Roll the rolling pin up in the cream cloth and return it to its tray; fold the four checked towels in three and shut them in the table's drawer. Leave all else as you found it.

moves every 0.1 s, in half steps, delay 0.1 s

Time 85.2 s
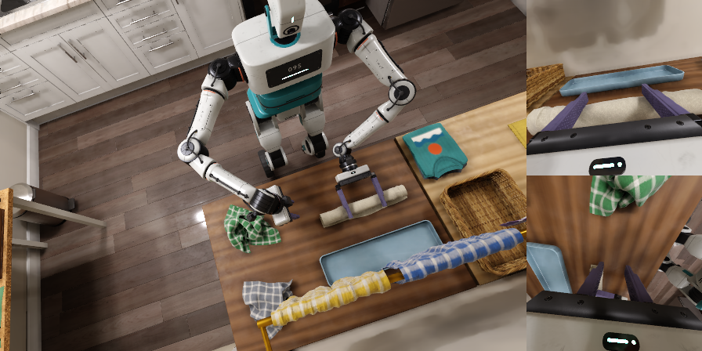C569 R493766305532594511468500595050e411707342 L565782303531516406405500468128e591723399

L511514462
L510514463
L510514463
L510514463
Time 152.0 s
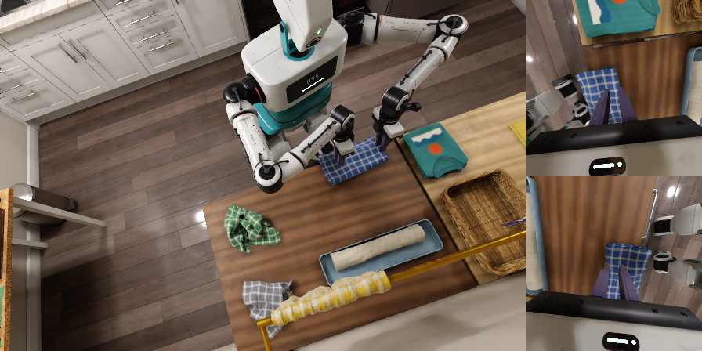C569 R538766353506598483469518593020e476700316 L579766366505598484531483407020e625696434

B501500485
B503500470
B506500455
L499500497 B507500443
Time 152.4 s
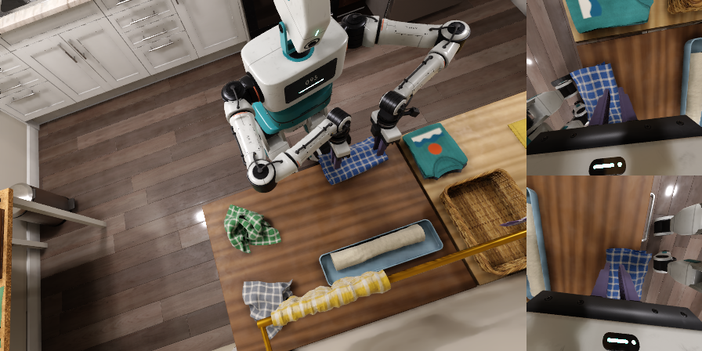C569 R532766348504598483477518596020e467700316 L574766358504598483524483404020e625696422

B508499435
R498500499 L498500499 B508499431
B508499431
B507500435
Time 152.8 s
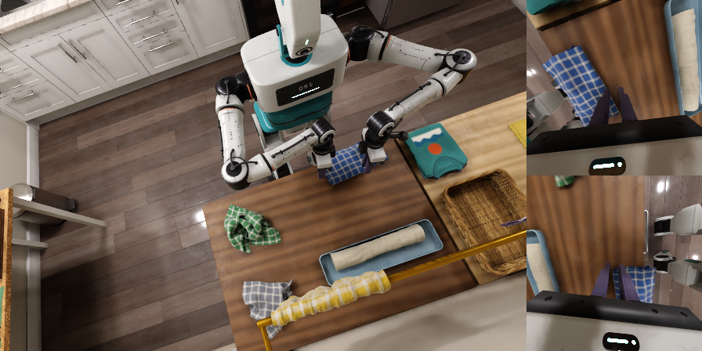C569 R515766338501598482497518598020e445700321 L559766340500599483504483402020e622696392

B506500444
B505500455
B504500469
R502500501 B502500485
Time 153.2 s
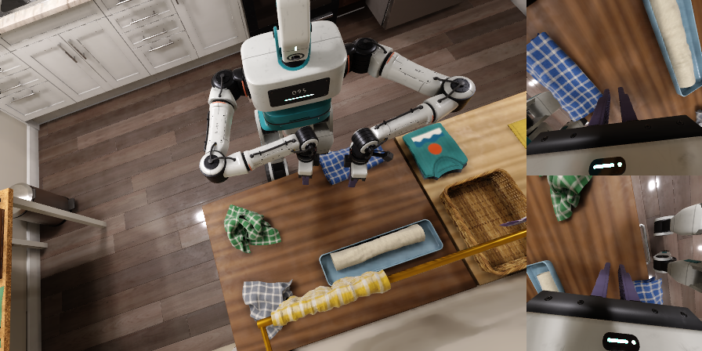C569 R503766334499598482511518598020e431700327 L546766329498599483490483402020e616696372

L503500503
hold
hold
hold
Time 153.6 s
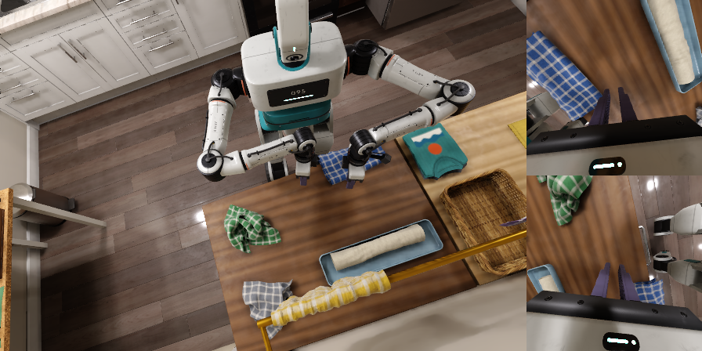C569 R503766334498598482511518598020e431700327 L546766330498598483489483402020e616696372

R491490471488494498500 L492490487488494498500
R481480445475486498503 L485480476475486498503
R474476434469484498500 L483476471470484496500
R476478435469484498504 L483476469470484496504
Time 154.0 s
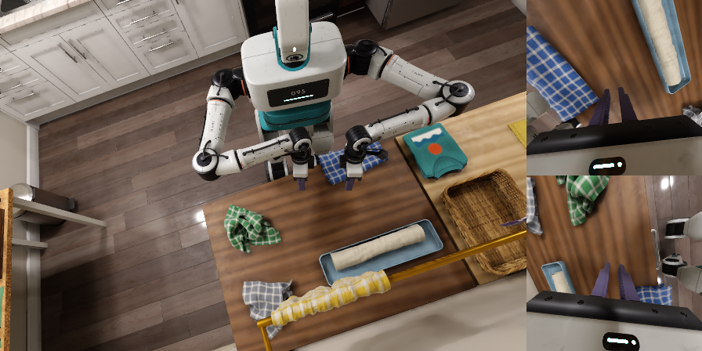C569 R499763325502595468504532595020e425697328 L544763325502595468496469405020e614694369

R480478436472484497500 L483478469471486498500
R479476438472484497500 L486478468471486498500
R478476440469486498500 L486476466470484496500
R478476440469486498503 L486476466470484496503
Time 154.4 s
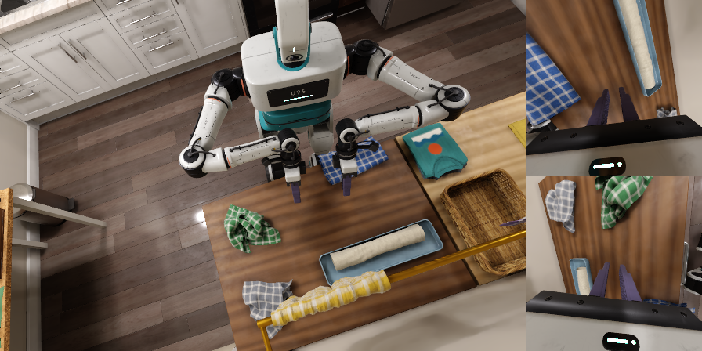C569 R495757311509585448494552585024e416695330 L540758318509585449506448415024e608693364

R480478440472484497500 L486476466470484496500
R482478441472484497500e451498519 L486478466472484497500
R482478443469484498500e455496520 L487478464471486498500
R483476444469484498503 L489478464469486498503
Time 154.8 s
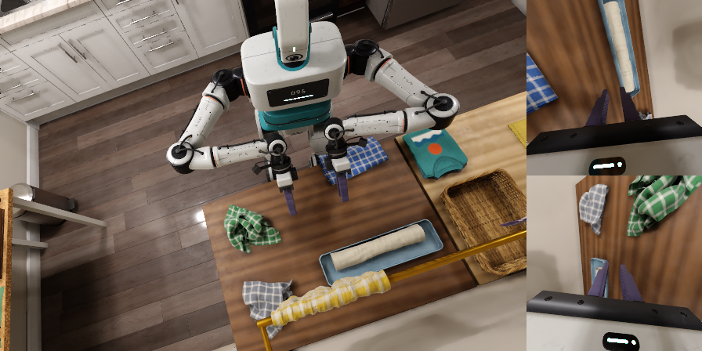C569 R491753298518572432486570570027e405694334 L537753310517572433514430429027e600693358

R485476444470484496500 L491478465470484496500e451498470
R485478446470486496500 L489476464470486496500
R483478445468492493500 L488476462468492493500
R483476445467498491500 L490476461467496491500
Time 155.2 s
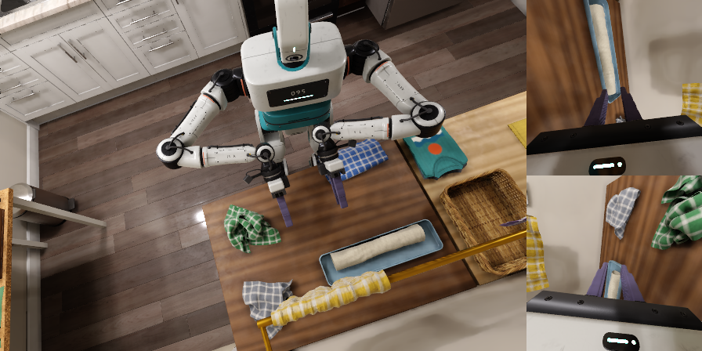C569 R488748286527554420483584551030e395698339 L535748302527554420517416449030e590693352

R482476447466500488500 L490476461466500488500
R483476450464500488503 L488476460466500488503
R485476451464500488500 L489476458466500488500
R483474450466500488500 L490476456466500488500
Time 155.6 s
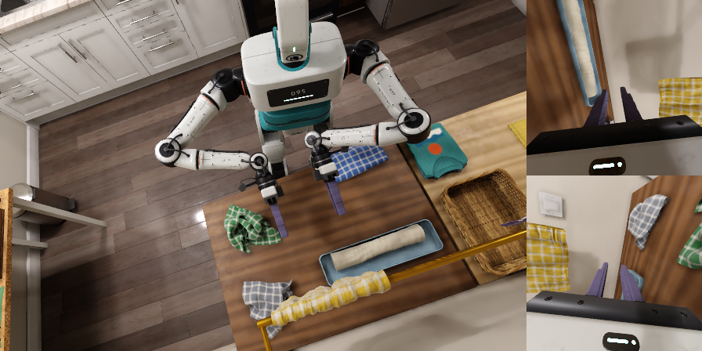C569 R484742275530529409491596527033e391705342 L533742293531529409509404473030e581695348

R485474452466500488500e493526508 L490478456466500488500e462502487
R484474454464500488500e498528506 L490478456466500488504e460504488
R486476455463500490500e501532503 L490478454466502488500e463508490
R483478456465500490500e506532500 L492478455466502488500e465514490
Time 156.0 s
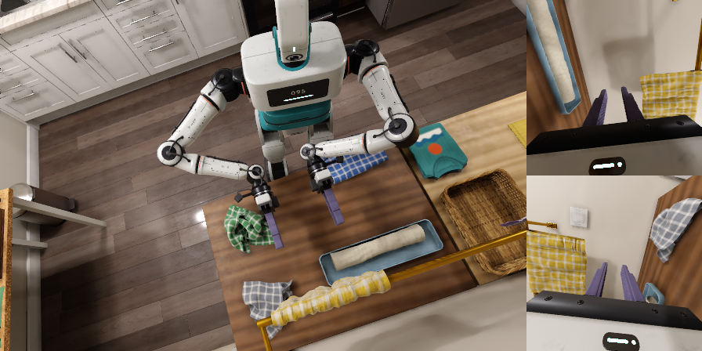C569 R480737264532502405499600502033e390711344 L531737283532502405500400498034e573696346

R485476457466500488503 L492478455465500490500e467518493
R486476459464500488500 L491478452467500491500
R488476462464500488500e510520495 L491480452468500489503e470532496
R486480466467500491500e525530489 L493482458468500489500e477542500
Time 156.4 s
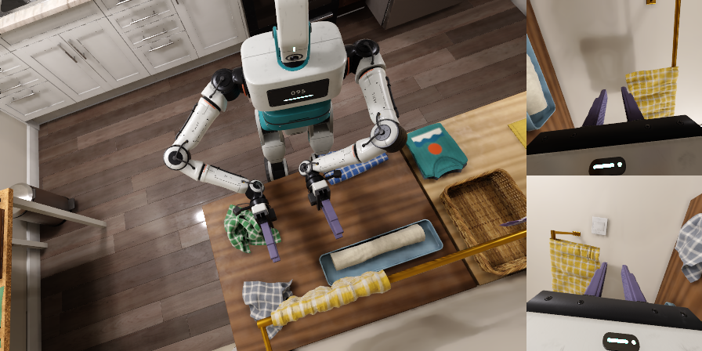C569 R477732255531475408508597476036e393717342 L529732273531475408492403524037e565702344

R493488478479500495500 L496488475481500494500e487528500
L499496491494502498500e502510501
Le506500500
hold
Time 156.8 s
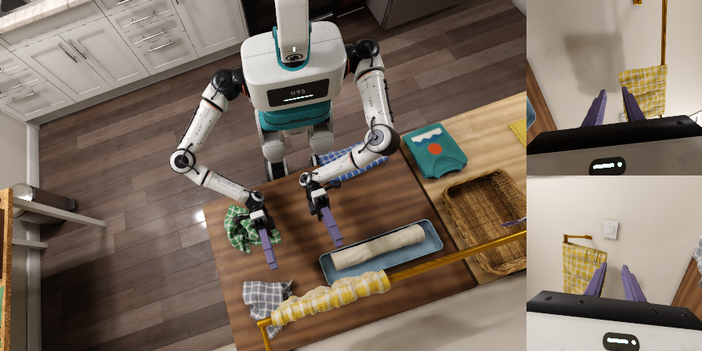C569 R476731252530465411511594467036e395721342 L528731270530466411489406533037e564706344

hold
hold
hold
hold
R517484474487500495500 L509488474487500495500e506524502
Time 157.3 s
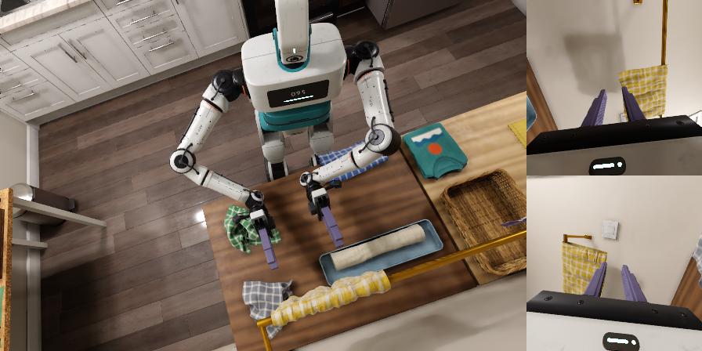C569 R476731252530466411511594467036e395721342 L529731270530466411490406533037e564705344

R534466450474500491500 L520472448474500491500e505542504
R542462445470500490500 L527470440468500489500e504554506
R535460453468500489500 L523468446468500489500e494556506
R528462457468500489500 L518468453468500489500e484556509
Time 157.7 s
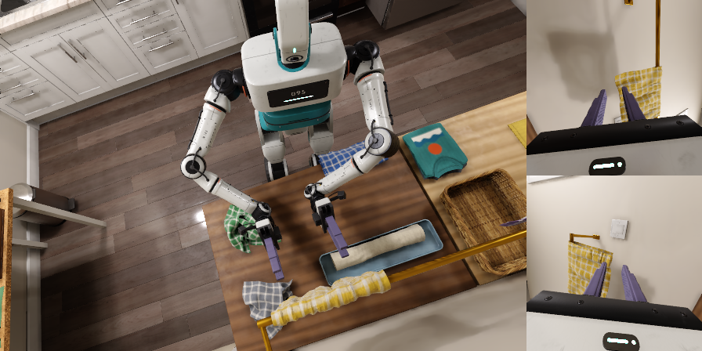C569 R483724243527448419517585450036e412726335 L533726260528448419484415550037e564716345

R521460458472500490500 L515466456470500490500e475548512
R517466462483500494500 L514470460482502492500e479532506
R513468462 L513470462e492512499
R510468463 L512468464500500500500e496498499
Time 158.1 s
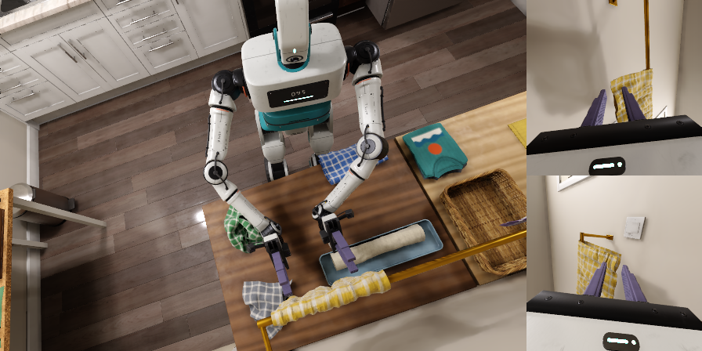C569 R488716234524433430522574436036e428727331 L536718250524433430479426564037e560723347

R510470465 L512470466
R510470470 L508470469
R508472475 L508470475
R503482486 L505480487
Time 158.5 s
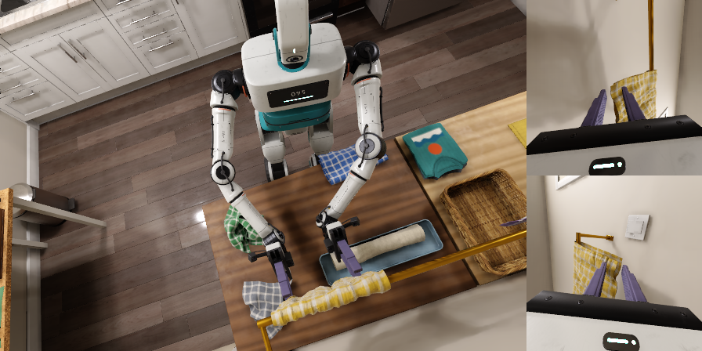C569 R490709227524433430522574436036e433725330 L538712243524433430479426564037e558721346

hold
hold
hold
hold
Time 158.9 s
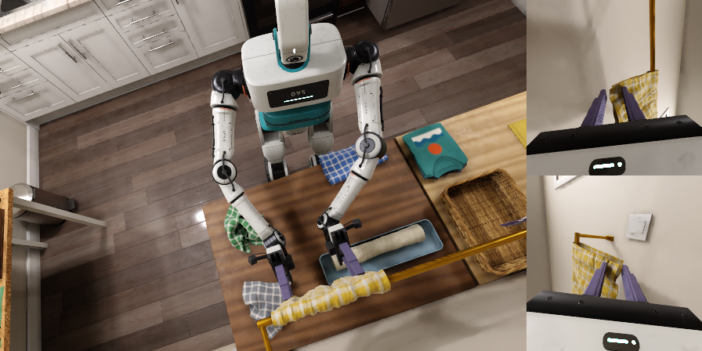C569 R490708226524433430521574437036e433724330 L539710242524433430479426563037e558721346

hold
R498506506 L499504504
R496512511 L498508506
R497510509 L498508506
R498506506 L498504506
hold
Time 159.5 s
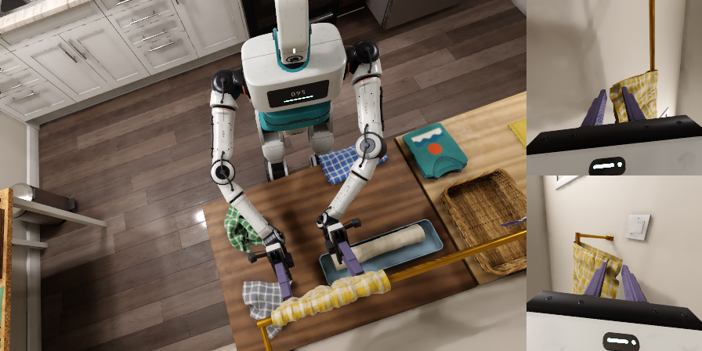C569 R490709228524433429521574437036e432725330 L538711243524433430479426563037e559721346

R499502502 L500500500
R500500500500500500493 L500500500500500500493
hold
hold
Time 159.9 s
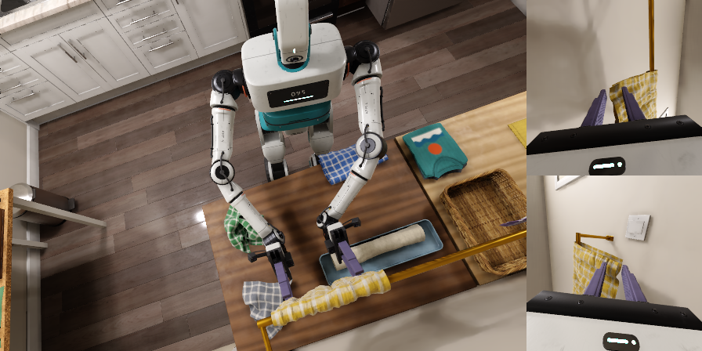C569 R489710228524433429521574437036e431725330 L538711244524433430479426563035e559721346

L501500498500500500493
R500500500500500500493
R500500500500500500493 L498500499500500500493
R500500500500500500493
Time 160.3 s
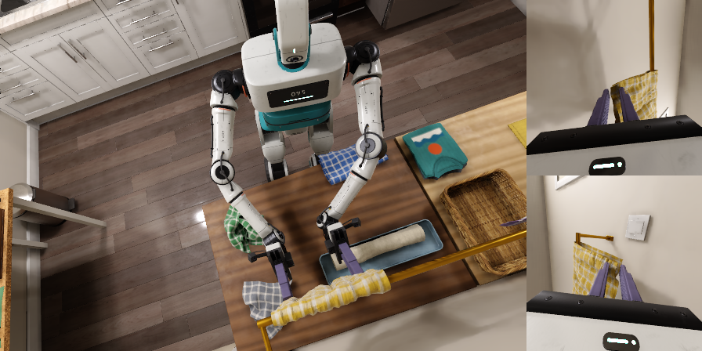C569 R489710228524433429521574437022e432725330 L538711244524433430479426563016e559721346

R500500500500500500493 L500500500500500500494
R500500500500500500493
R500500500500500500494 L500500500500500500497
R500500500500500500496
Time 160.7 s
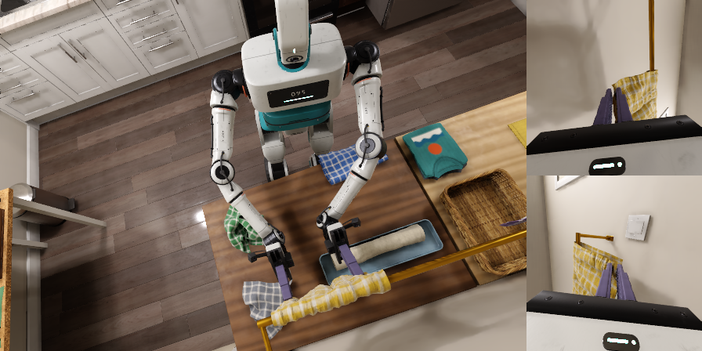C569 R489710228524433429521574437008e432725330 L538711244524433430479426563004e559721346

R500500500500500500497 L500500500500500500497
hold
R500500500500500500497
hold
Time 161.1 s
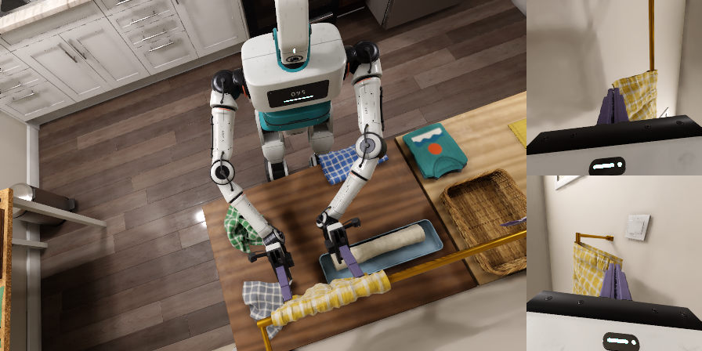C569 R489710228524433429521574437002e432725330 L538711244524433430479426563002e559721346

hold
R500500500500500500504 L500500500500500500504
hold
hold
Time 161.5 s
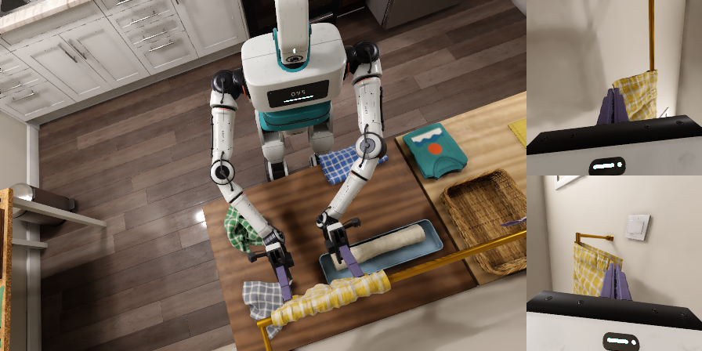C569 R489710228524433429521574437002e432725330 L538711244524433430479426563002e559721346

hold
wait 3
R494488517508500503500 L494486519508500503500
R488476536515500505500 L488472536515500505500
R482464547517500506500 L486460548519500506500
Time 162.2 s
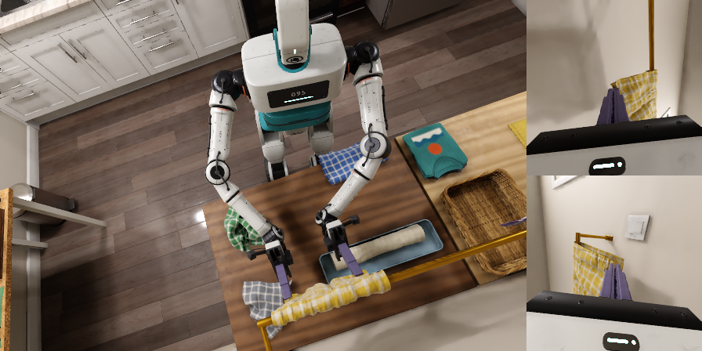C569 R488707231524438425520578441002e421722331 L537709247525438426480421559002e566716346

R484464547519500506500 L485460550519500506500e552440501
R486462548521498507500 L485460550521500507500e545440505
R485460550521498507500 L484456552521500507500
R485460550521500507500 L484454552521500507500
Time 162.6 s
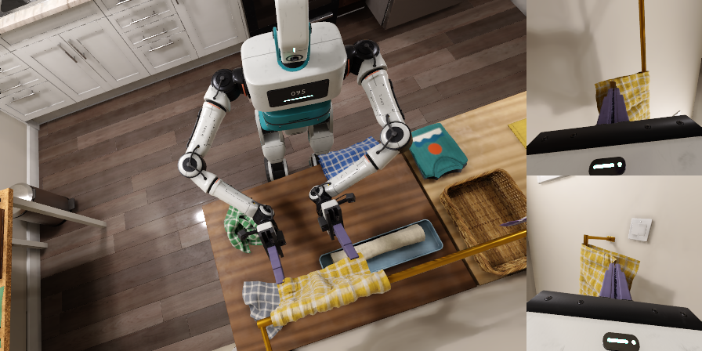C569 R484699242527452417515588454002e403713336 L533700258528452417485412546002e576703346

R488462547521500507500 L486458548521500507500
R486456546519498506500 L484456545519498506500
R486452546519498506500e456448525 L484452545517498506500e504454506
R485450544517500506500e462446525 L485448544517500506500e502452507
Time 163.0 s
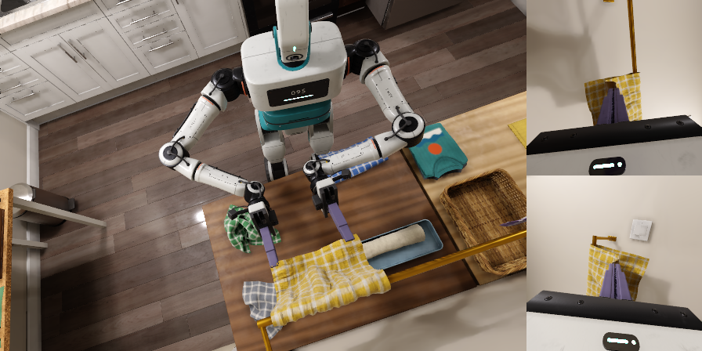C569 R481690252530466411511594468002e392703341 L530690269530466411489406532002e580694348

R488448542517500506500 L488446542517500506500e504460508
R488444542517500506500 L488444542517500506500
R486446542520500505500 L486446542517500506500
R486448542520500505500 L486446542517500506500
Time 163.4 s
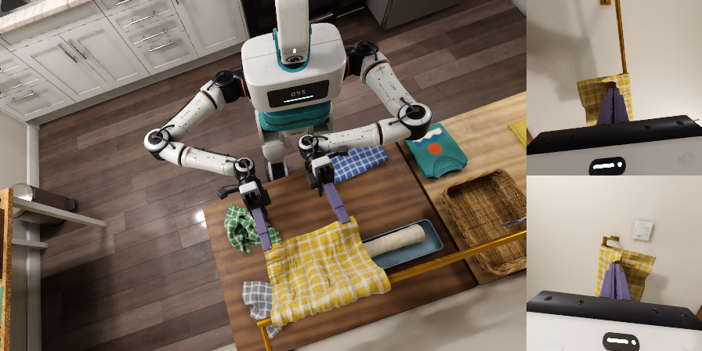C569 R478678262531480407507598481002e385692348 L527678278531480407494402519002e581686350

R486450542519500506500 L486448542517498506500
R486452542517500506500 L488452542517498506500
R486456542518500504500 L485456544517500506500
R487462544518500504500e488458530 L487458544515500505500e482460509
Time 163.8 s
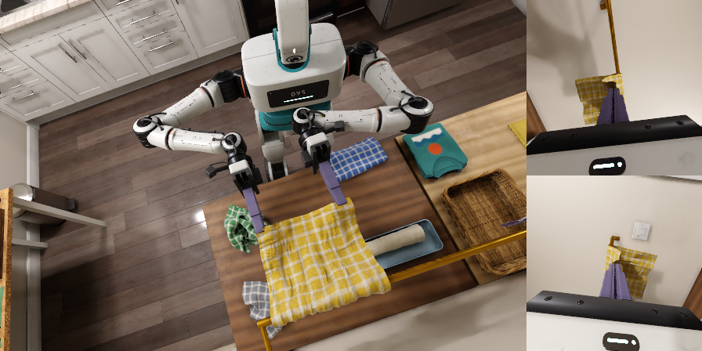C569 R475667271532493405502600494002e381683354 L524668287532494405498400506002e577679351

R488464547513500505500e490462528 L486462546513500505500e485438520
R488466547511502504500 L488466547511500504500e490416535
R492470548511500504500 L492468548509500503500e493414544
R494472549511500504500 L496470549509500503500e495424547
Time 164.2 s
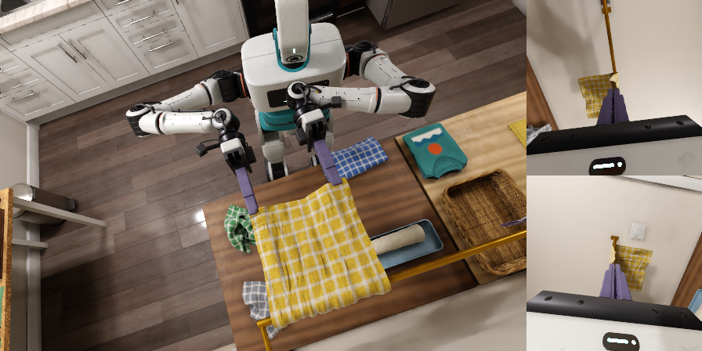C569 R472660281532503405499600503002e379676360 L521660298532503405501400498002e575663357

R494474549509500503500 L495474551511500504500e495434545
R496480537508500503500 L496482537509500503500e495456532
R499492516 L499492516e497482516
hold
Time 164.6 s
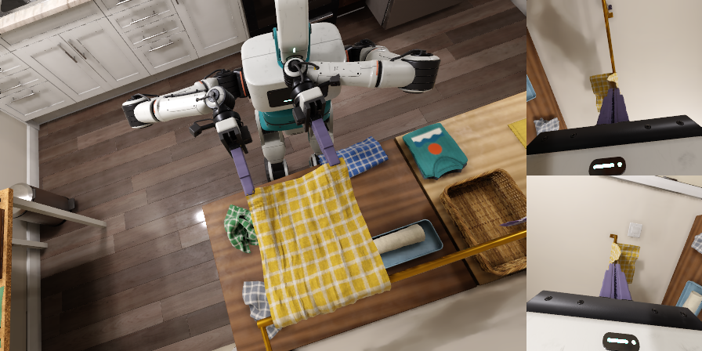C569 R471656289532509406497600508002e379672363 L520656306531509405503400492002e574653364

hold
R500500500
hold
hold
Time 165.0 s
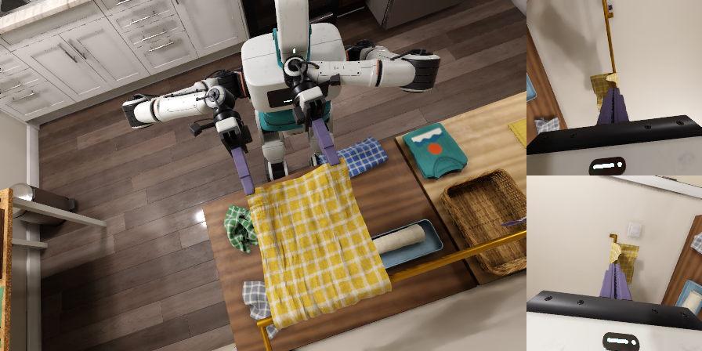C569 R471656289532508406497600508002e379672363 L520656305531509405503400492002e574653364

hold
hold
L500498500
B499500501
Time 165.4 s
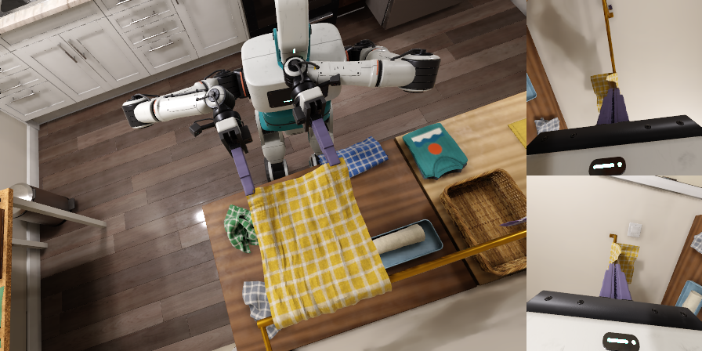C569 R471656289532508406497600508002e379672363 L520656305531509405503400492002e574653364

B491500503
L500500500 B476500507
B461500511
B451499514
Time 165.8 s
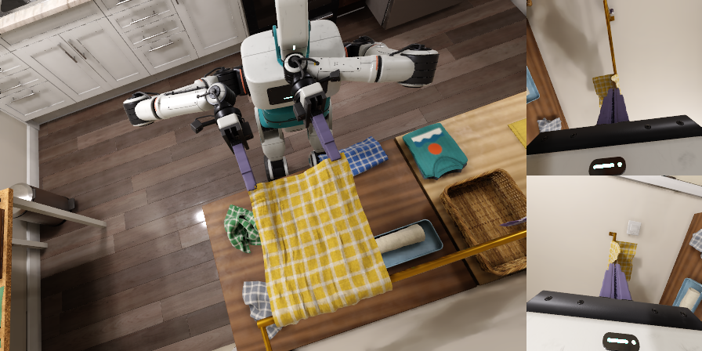C569 R473656297534509406497600508002e379672370 L522656314533509406503400492002e574653375

B447499516
B450499515
B460500512
B476500507
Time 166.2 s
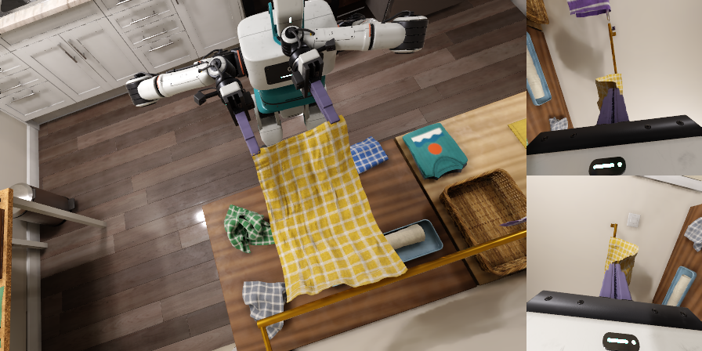C569 R475655319538508408497600507002e378672386 L522655338537508408503400492002e573653399

hold
hold
hold
hold
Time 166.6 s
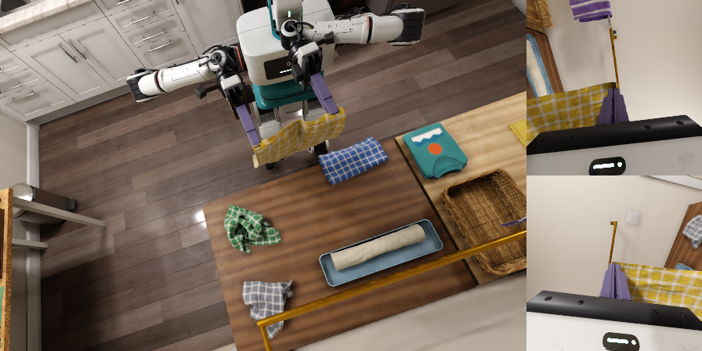C569 R475656319538509408496600508002e378672387 L523656338538509408503400492002e572653401

hold
hold
hold
hold
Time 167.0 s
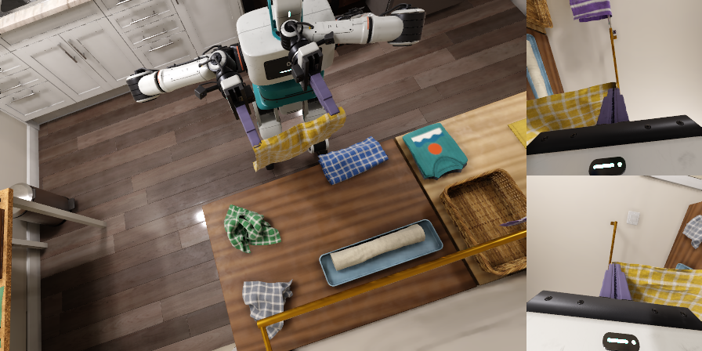C569 R475656319538509408496600508002e378672387 L523656339538509408503400492002e572653401

hold
B502500500
B512500500
B525500500
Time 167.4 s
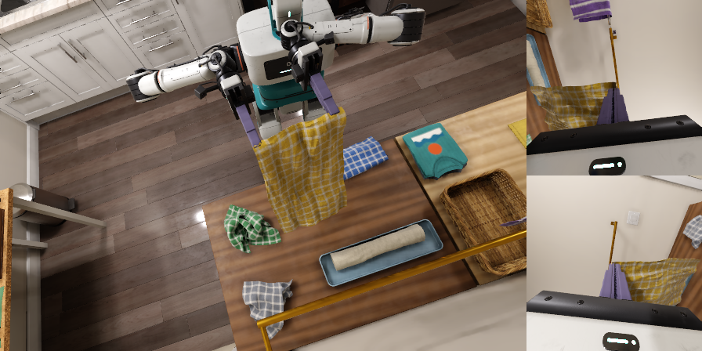C569 R475655319538508408496600507002e378672385 L523655338538508408503400492002e573653399

B531500500
B525500500
hold
hold
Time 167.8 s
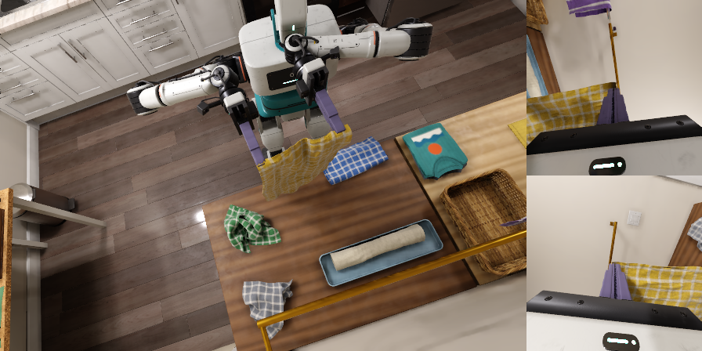C569 R478656307538509408496600508002e380672375 L525656326538509408503400492002e575653390

hold
hold
hold
hold
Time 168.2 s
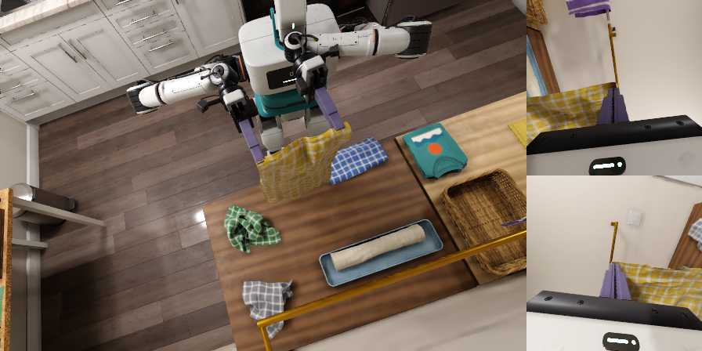C569 R477656308538509408496600508002e380672376 L525656328538509408503400492002e575653390

hold
hold
hold
R506504483502502501500 L507504479502502501500e510496508
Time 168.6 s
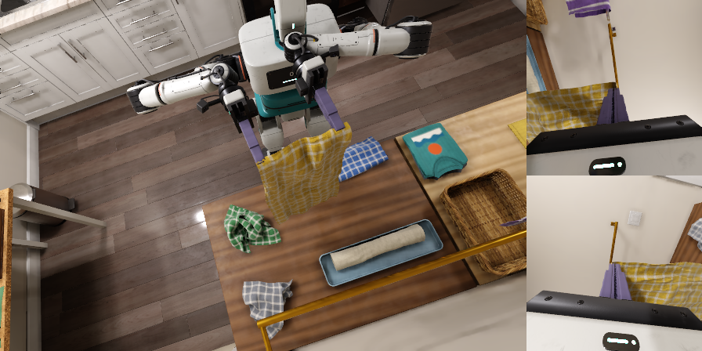C569 R477656308538509408496600508002e380672376 L525656328538509408503400492002e575653390

R510508465504504501500 L514508458502504501500e521494513
R514512458504504501500 L519512450504504501500e522494516
R514512460502504501500 L517512451504504501500e521494513
R511510462502504501500 L513510456504506501500e519502506
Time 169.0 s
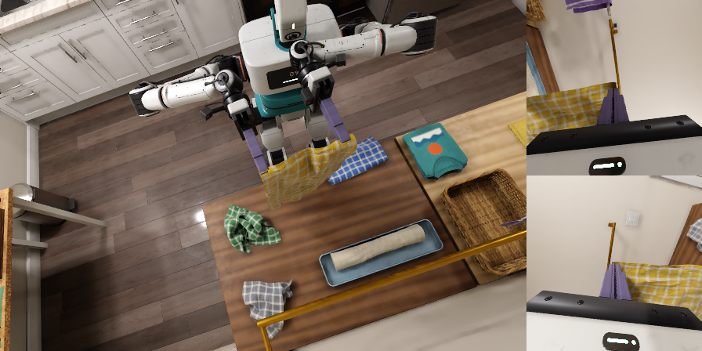C569 R480658300535511407496599510002e384671372 L529658318535511407504401490002e579652393

R509510461504504501500 L515512456504506501500e520512498
R511512462504504501500 L515514456504504501500
R510514463504504501500 L514512458502504501500
R510516463 L512514460502502501500
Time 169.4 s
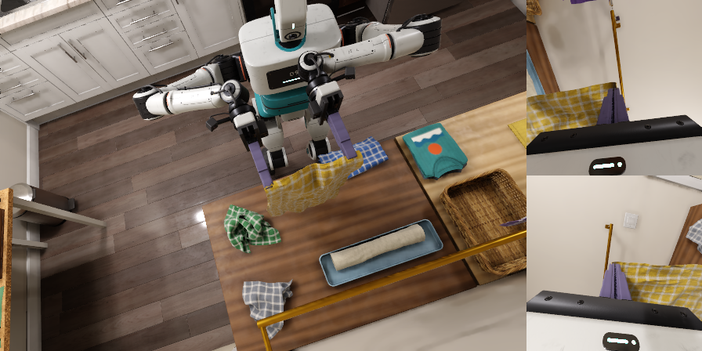C569 R482661292532514406495599513002e389670368 L532660309532513406504401487002e582655392

R513516462502502501500 L514516460502502501500
R514518460 L512520460502502501500
R514518458 L514520458502500501500
R514520458502500501500 L514520458502500501500
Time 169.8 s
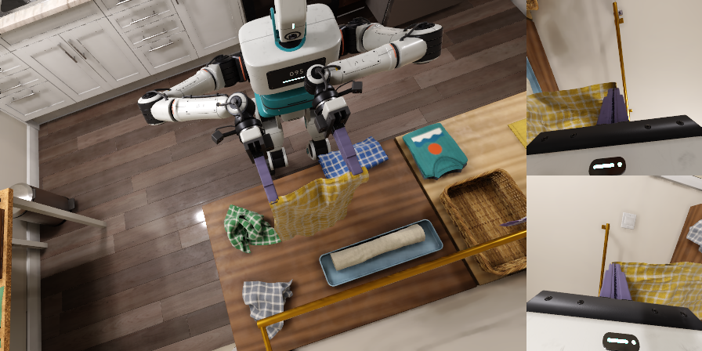C569 R485664283531515406495599514002e393672364 L535664300532515406505401486002e583659389

R512520460 L511520462502500501500
R512518466 L512518466
R510516472502500501500e511500493 L510516472502500501500
R507512479 L506512481
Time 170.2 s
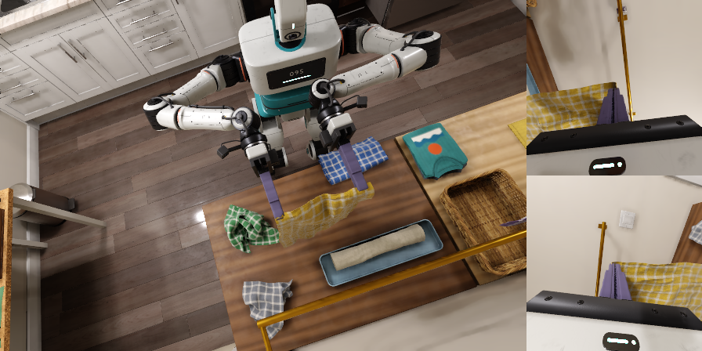C569 R488669275531516406495599516002e397673361 L537668292532516407505401484002e584662387

R504506489502500501500 L504508489
R502504494
hold
L500500500502500501500
